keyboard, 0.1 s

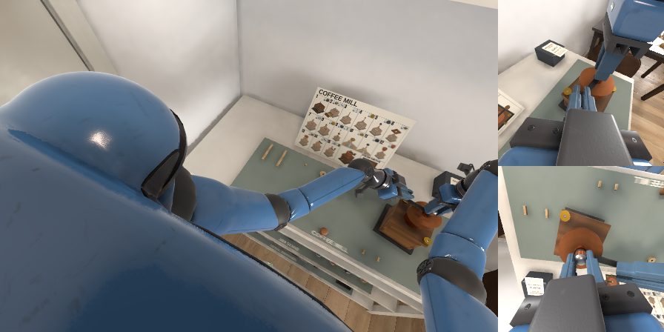R 608 661 256, -1 100 -1, -98 -1 21, 23. L 543 663 311, 88 45 -16, -18 -1 -98, 7. Base. Camera 882, 0 84 54, 100 0 0

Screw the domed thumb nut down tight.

R> z13 L> z16
